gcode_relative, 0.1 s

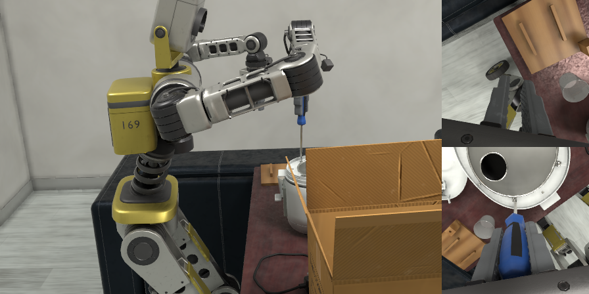R 379 38 327, -2 2 -100, -57 -82 0, 24. L 290 391 243, -1 0 -100, 69 -73 0, 15. Base. Camera 128 -1618 817, 1 94 -33, 100 -4 -7

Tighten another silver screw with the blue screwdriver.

T1 G91 G1 X0.2 Y0.4 Z0.0 A0.3 B-0.5 C11.9 S0.0
